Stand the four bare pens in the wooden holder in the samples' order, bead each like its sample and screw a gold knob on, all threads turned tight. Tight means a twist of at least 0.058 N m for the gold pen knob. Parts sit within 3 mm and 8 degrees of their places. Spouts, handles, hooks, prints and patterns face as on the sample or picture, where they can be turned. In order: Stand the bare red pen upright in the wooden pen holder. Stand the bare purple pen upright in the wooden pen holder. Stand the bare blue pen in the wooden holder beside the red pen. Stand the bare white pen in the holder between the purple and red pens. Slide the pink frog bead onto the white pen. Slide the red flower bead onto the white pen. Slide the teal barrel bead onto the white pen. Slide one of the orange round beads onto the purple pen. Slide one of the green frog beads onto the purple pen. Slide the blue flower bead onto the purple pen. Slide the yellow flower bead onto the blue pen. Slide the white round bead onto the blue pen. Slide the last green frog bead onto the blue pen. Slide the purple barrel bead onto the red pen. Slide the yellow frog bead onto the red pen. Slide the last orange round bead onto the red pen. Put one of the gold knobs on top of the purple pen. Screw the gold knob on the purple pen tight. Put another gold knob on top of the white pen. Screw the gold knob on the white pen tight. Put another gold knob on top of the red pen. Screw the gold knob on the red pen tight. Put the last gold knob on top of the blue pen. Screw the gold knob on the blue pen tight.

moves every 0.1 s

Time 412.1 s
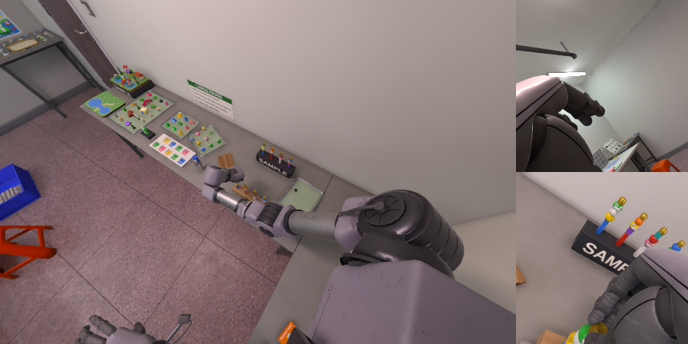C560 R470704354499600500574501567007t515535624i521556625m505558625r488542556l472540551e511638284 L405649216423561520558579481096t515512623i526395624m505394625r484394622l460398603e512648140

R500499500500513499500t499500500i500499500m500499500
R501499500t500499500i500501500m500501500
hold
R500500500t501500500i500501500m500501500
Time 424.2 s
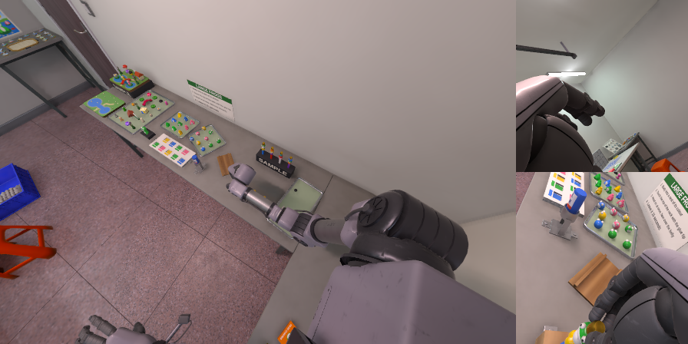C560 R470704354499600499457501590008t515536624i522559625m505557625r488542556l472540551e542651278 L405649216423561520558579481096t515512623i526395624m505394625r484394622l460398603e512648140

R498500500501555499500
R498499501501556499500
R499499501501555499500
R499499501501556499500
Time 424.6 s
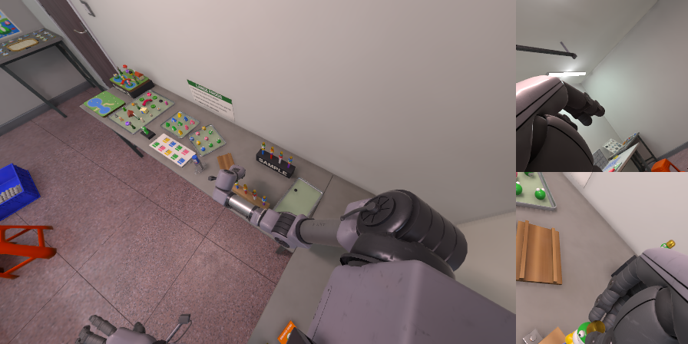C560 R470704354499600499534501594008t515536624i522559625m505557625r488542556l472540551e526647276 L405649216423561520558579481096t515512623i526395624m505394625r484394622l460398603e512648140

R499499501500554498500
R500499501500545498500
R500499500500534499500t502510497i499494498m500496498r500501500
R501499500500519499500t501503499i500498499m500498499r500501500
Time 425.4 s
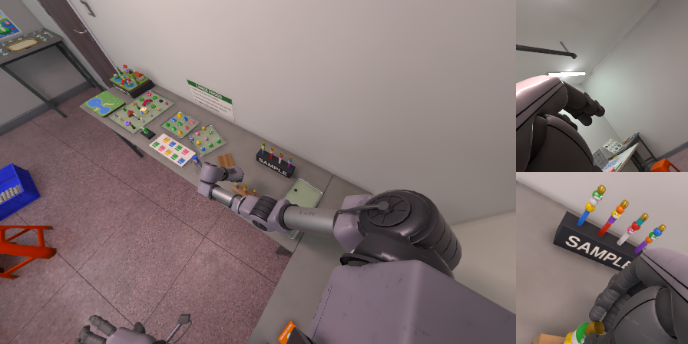C560 R470704354500600500582500557012t515534624i522561625m505559625r488542556l472540551e507634287 L405649216423561520558579481096t515512623i526395624m505394625r484394622l460398603e512648140

Rt500497500i500503500m500503500
Rt500495500i500504500m500505500
Rt500497500i500503500r500500502l500499501
Rm500503500r500499505l500499504
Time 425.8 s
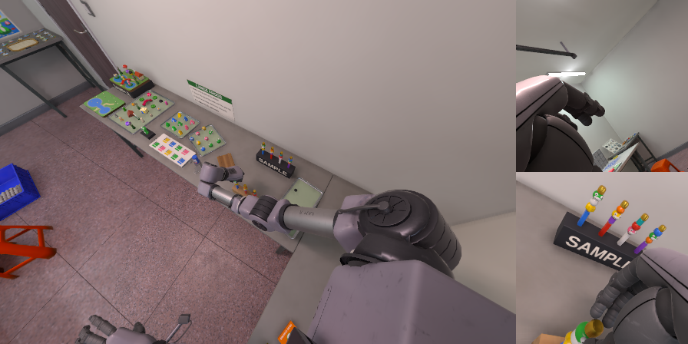C560 R470704354500600500582500557020t515530624i522565625m505564625r488542557l472540552e507634287 L405649216423561520558579481096t515512623i526395624m505394625r484394622l460398603e512648140

Rr500499505l501498505
Rt500499500r500499506l500498505
Rr500499505l500499504
Rl500500503
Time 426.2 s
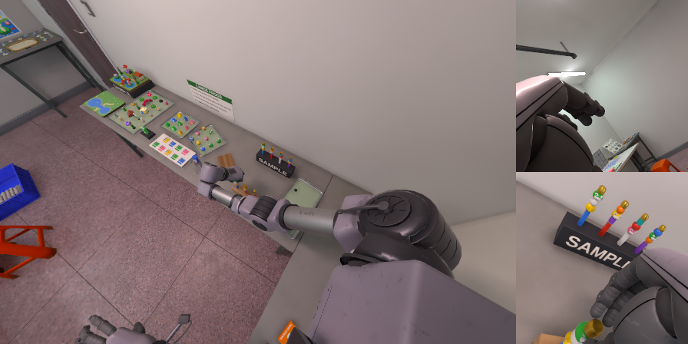C560 R470704354500600500582500557021t515529624i522565625m505564625r489540564l473538558e507634287 L405649216423561520558579481096t515512623i526395624m505394625r484394622l460398603e512648140

Rr500500502l500500502
R500500500500497500500r500500501
R500500501500478500500
R501501500499458501500
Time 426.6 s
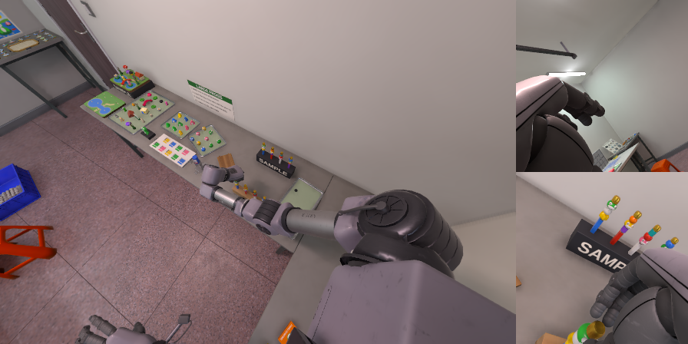C560 R470704355500600500569500573021t515529624i522565625m505564625r489540566l473538559e510637284 L405649216423561520558579481096t515512623i526395624m505394625r484394622l460398603e512648140

R502501499500448500500
R501500501501445500500
R500499501501445501500
R501499501500445501500
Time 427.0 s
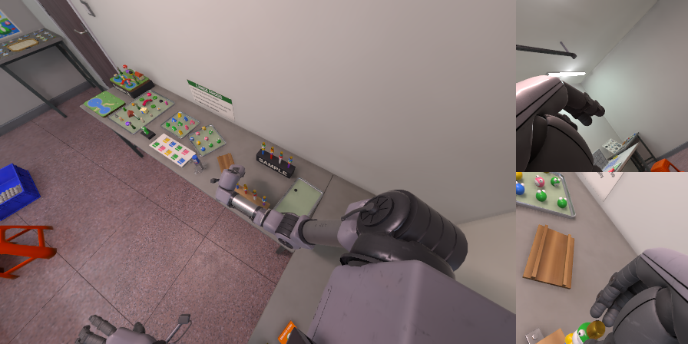C560 R470704354500600499499501600021t515529624i522565625m505565625r489540566l473538559e529648276 L405649216423561520558579481096t515512623i526395624m505394625r484394622l460398603e512648140

R501500500500444501500
R499500501500444501500
R500499501500445501500
R500499501500446501500
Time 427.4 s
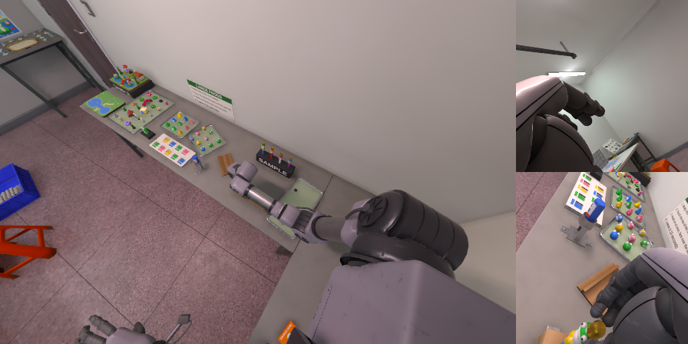C560 R470704355501600500428501570021t515529624i522565625m505565625r489540566l473538559e543651280 L405649216423561520558579481096t515512623i526395624m505394625r484394622l460398603e512648140

R500499500500445501500
R500499500500444501500
R500498501499445501500
R500498501499446501500
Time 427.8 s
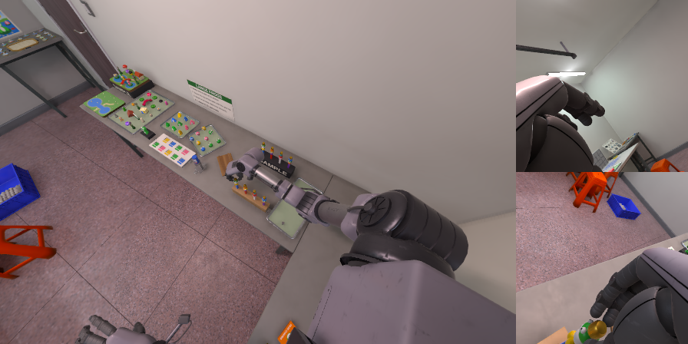C560 R470704355501600501400501499021t515529624i522565625m505565625r489540566l473538559e548646295 L405649216423561520558579481096t515512623i526395624m505394625r484394622l460398603e512648140

R500498501499445501500
R500499501499446501500
R499498501499454500500
R499498500499465500500
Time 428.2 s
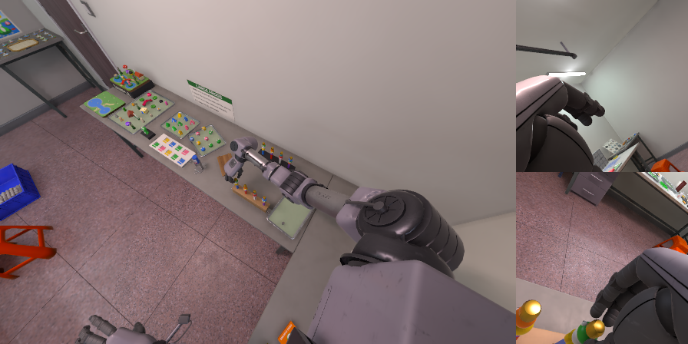C560 R470704355500600501424501436021t515529624i522565625m505565625r489540566l473538559e533635309 L405649216423561520558579481096t515512623i526395624m505394625r484394622l460398603e512648140

R500499499499480500500
R501499500499492500500
hold
Rt500501500i500498500m500499500
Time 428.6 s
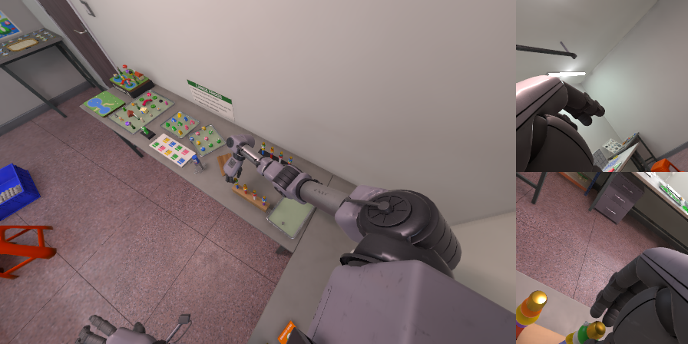C560 R470704355500600500432500427021t515529624i522565625m505565625r489540566l473538559e527630312 L405649216423561520558579481096t515512623i526395624m505394625r484394622l460398603e512648140

R499500500t500504500i500495500m500495500
hold
Rt500504500i500495500m500495500
Rt500504500i500495500m500495500
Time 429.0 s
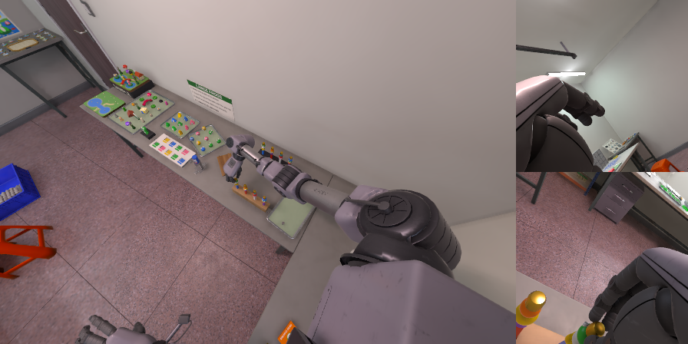C560 R470704355500600500432500427012t515533624i522560626m505559625r489540566l473538559e527630312 L405649216423561520558579481096t515512623i526395624m505394625r484394622l460398603e512648140

Rt500504500i499495500m500495500
Rt500501500i500499500m500499500
Rt501506498i500497499m500498499r500500499
Rt502512496i500495497m500496497r500500497l500500498
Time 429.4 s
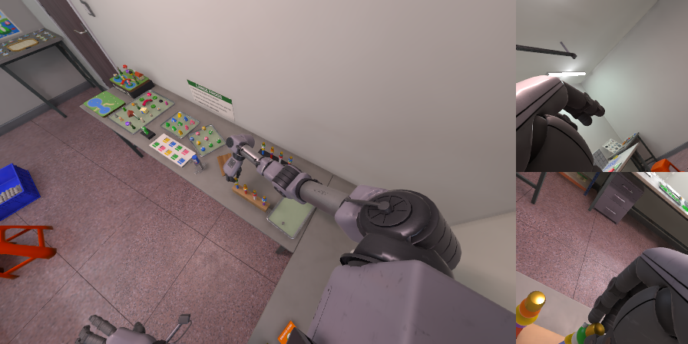C560 R470704355500600500432500427010t515533624i521558626m505558626r489540565l473538559e527630312 L405649216423561520558579481096t515512623i526395624m505394625r484394622l460398603e512648140

Rt502515495i499493497m500494497
R500500500500503500500m500494497r500500497l500500497
R500500500500520499500i499492498m500493497r500500497
R501500499500538499500l500500498
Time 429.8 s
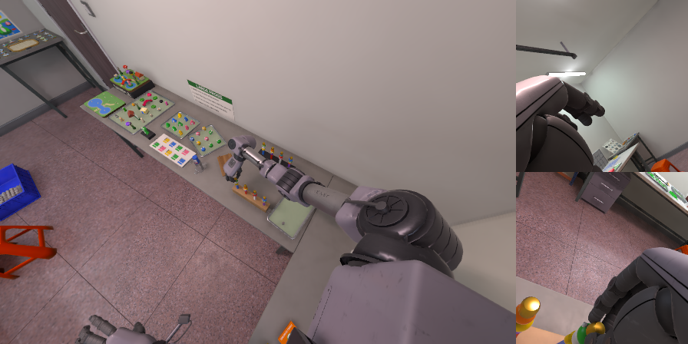C560 R470704355501600500420501440008t515534624i521558625m505557625r489540561l473538556e530633311 L405649216423561520558579481096t515512623i526395624m505394625r484394622l460398603e512648140

R502501498500549500500r500500497l500500498
R501501498500553501500
R499500498500555501500r500501497l500501498
R499500498501556501500
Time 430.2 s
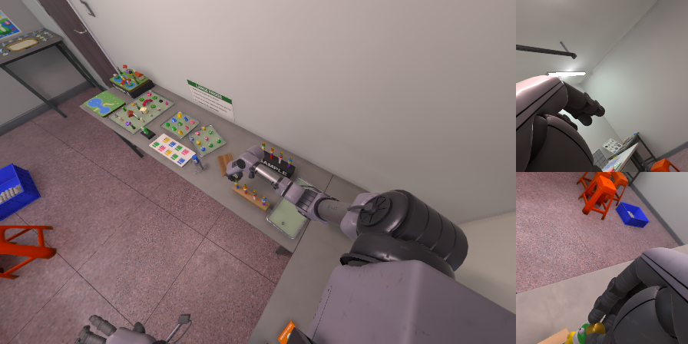C560 R470704354501600499401501512008t515534624i521558626m505557625r488541558l473538554e548645297 L405649216423561520558579481096t515512623i526395624m505394625r484394622l460398603e512648140

R499500498501555500500
R499500499501554500500t501514496r500501499l500501498
R499500500501555500500
R499500499501554500500
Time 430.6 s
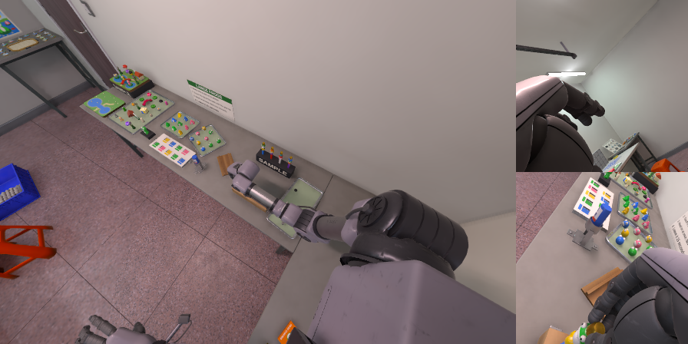C560 R470704354500600499438501579008t514534624i521558626m505557625r488542557l472539552e545651281 L405649216423561520558579481096t515512623i526395624m505394625r484394622l460398603e512648140

R499500499501555499500r500501499l500501499
R499500500501555499500
R498500501501555499500
R499500501501555499500
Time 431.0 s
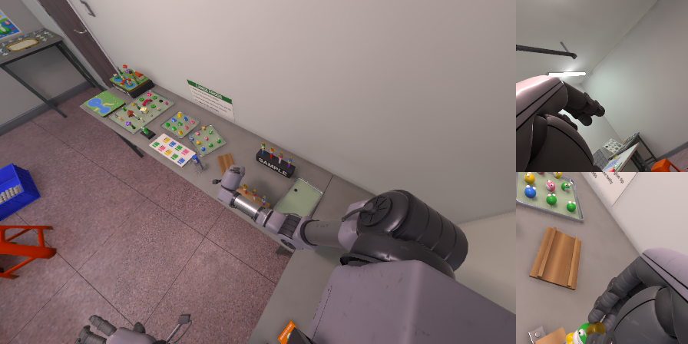C560 R470704354499600499511501599008t514535624i521557626m505557625r488543556l472540551e531649275 L405649216423561520558579481096t515512623i526395624m505394625r484394622l460398603e512648140

R499500500501555499500
R499500500500554499500
R500500500500548499500
R501499500500538499500t503512497i499493498m500495498
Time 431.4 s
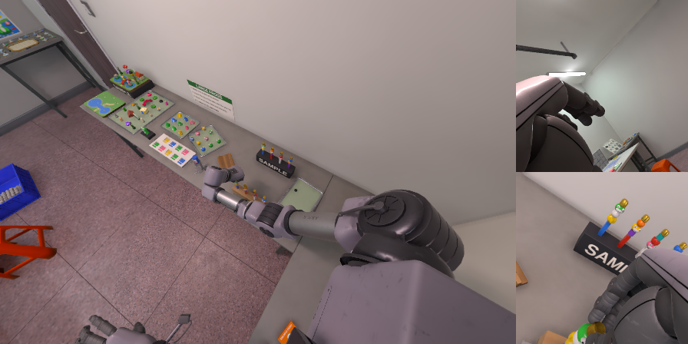C560 R470704354499600500573501568008t514534624i521557626m505557625r488543556l472540551e513639283 L405649216423561520558579481096t515512623i526395624m505394625r484394622l460398603e512648140

R501499500500522498500t501505499i500497499m500498499
R501499500499509499500t499500500i500500499m500501500
R500500500t500499500i500501500
R501501500500500500500
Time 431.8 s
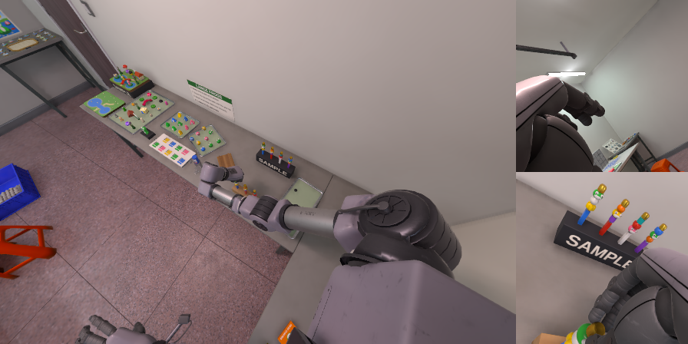C560 R470704354500600500582501557011t514533625i522559626m505558625r488543556l472540551e508634287 L405649216423561520558579481096t515512623i526395624m505394625r484394622l460398603e512648140

R500500500t500499500i500501500m500501500
Rt500498500i500502500m500502500
Rt500495499i501507499m500507499r500499502l500499502
Rm500506500r500499505l500499504
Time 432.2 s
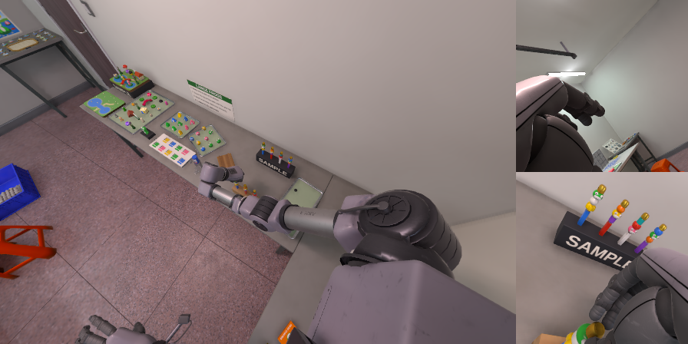C560 R470704354500600500582500557019t514529624i522563625m505563625r488542557l472539552e508634287 L405649216423561520558579481096t515512623i526395624m505394625r484394622l460398603e512648140

Rt501498500i500504500m500504500r500497506l500499504
Rr500498506l500499505
Ri500499500r500499505l500499504
Rl500499504
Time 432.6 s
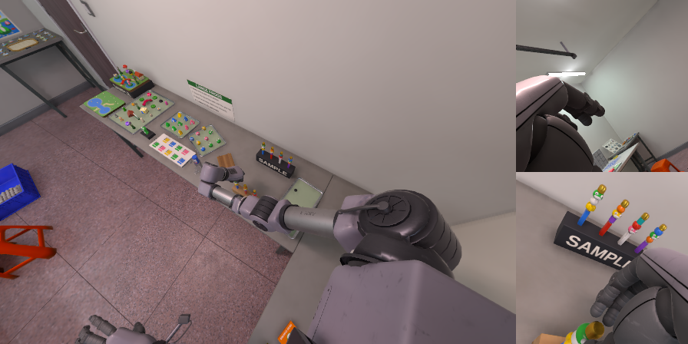C560 R470704354500600500582500557022t515528624i522565625m505565625r489540564l473538558e508634287 L405649216423561520558579481096t515512623i526395624m505394625r484394622l460398603e512648140

Rr500500502
hold
R500500500500499500500r500500501
R499500500500483500500
R499500500500462500500
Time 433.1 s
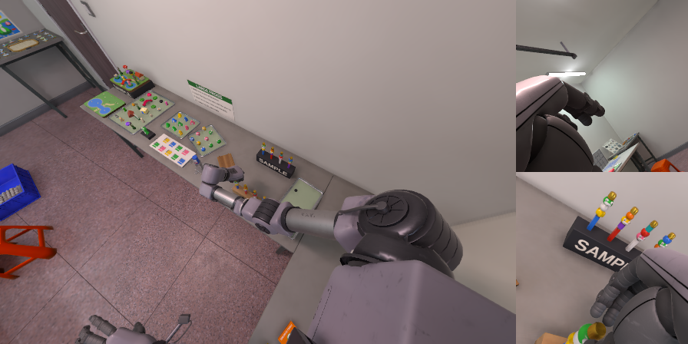C560 R470704355500600500572500570022t515528624i522565625m505565625r489540566l473538559e510636285 L405649216423561520558579481096t515512623i526395624m505394625r484394622l460398603e512648140

R501501499500448499500
R501501499500445499500
R500499500501445500500
R500499500501446501500
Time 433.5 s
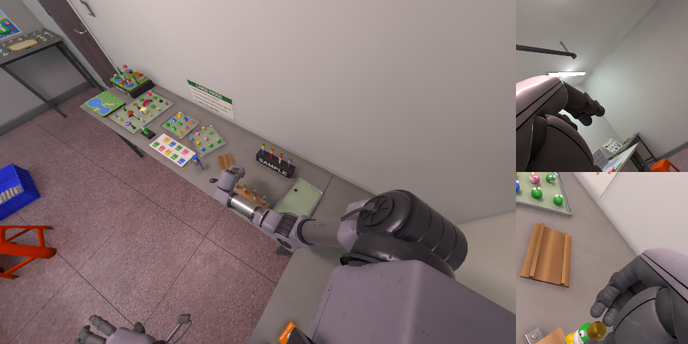C560 R470704354501600500502500600022t515528624i522565625m505565625r489540566l473538559e527648276 L405649216423561520558579481096t515512623i526395624m505394625r484394622l460398603e512648140

R501500500500445501500
R501499500500446501500
R501499501500446501500
R501499500500445501500
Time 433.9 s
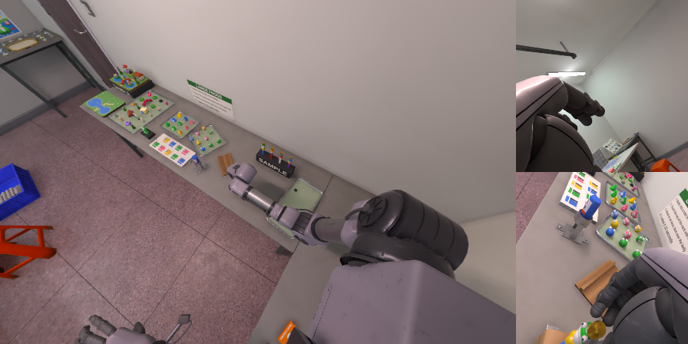C560 R470704354501600500431501573022t515528624i522565625m505565625r489540566l473538559e543651279 L405649216423561520558579481096t515512623i526395624m505394625r484394622l460398603e512648140

R500499501500444501500
R500499501500445501500
R500499501499446501500
R500499500499445501500
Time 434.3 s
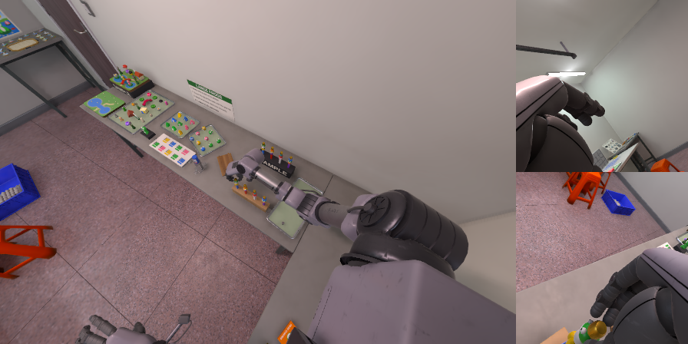C560 R470704354501600501400501502022t515528624i522565625m505565625r489540566l473538559e548647294 L405649216423561520558579481096t515512623i526395624m505394625r484394622l460398603e512648140

R500498501499444501500
R500498501499446501500
R500498501499453501500
R499498500499464500500
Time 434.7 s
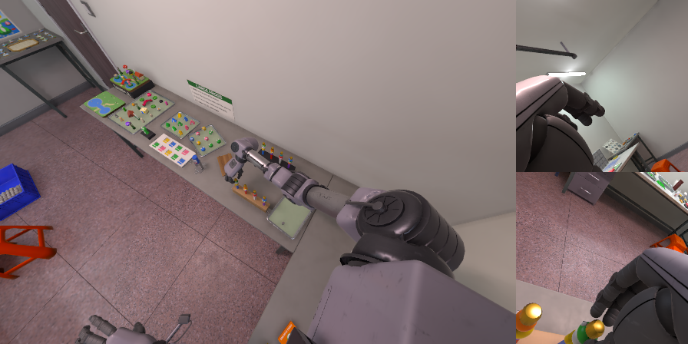C560 R470704354499600501423500437022t515528624i522565625m505565625r489540566l473538559e535636308 L405649216423561520558579481096t515512623i526395624m505394625r484394622l460398603e512648140

R500499499499478500500
R499498499499491500500
R501500500
R500500500t500501500
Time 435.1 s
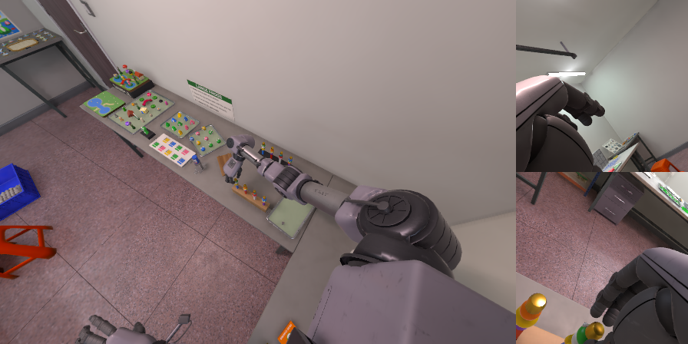C560 R470704354499600500432499427022t515528624i522565625m505565625r489540566l473538559e527631312 L405649216423561520558579481096t515512623i526395624m505394625r484394622l460398603e512648140

Rt500505500i500496500m500496500
Rt500505500
Rt500505500i500495500m500496500
Rt500505500i500495500m500495500
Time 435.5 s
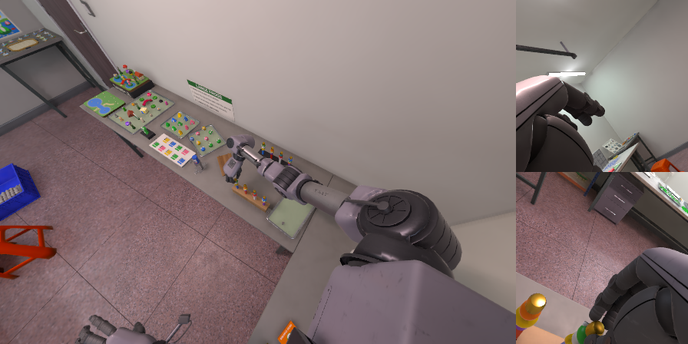C560 R470704354499600500432499427012t515533625i522561625m505561625r489540566l473538559e527631312 L405649216423561520558579481096t515512623i526395624m505394625r484394622l460398603e512648140

Rt500505500i500495500
Rt501500500i500500499m500495500
Rt501504498i500498499m500499499
Rt501511496i500495498m500498498r500500498l500500499
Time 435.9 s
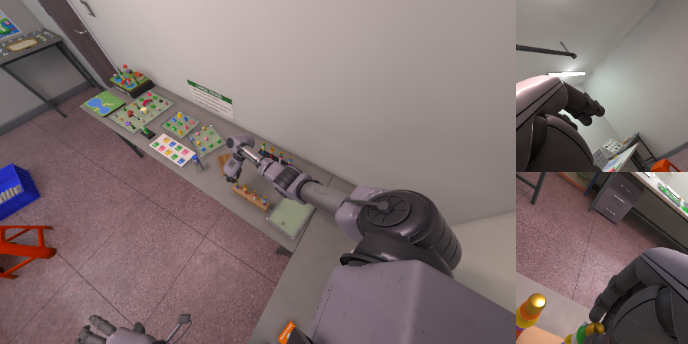C560 R470704354499600500432499427010t515534625i522560625m505558625r489540566l473538559e527631312 L405649216423561520558579481096t515512623i526395624m505394625r484394622l460398603e512648140

Rt501515495i499493498m500496497r500500497l500500497
R500500500500501500500
R500501501500517499500i499492498m500495498r500500497
R500501500500538499500r500500497l500500498
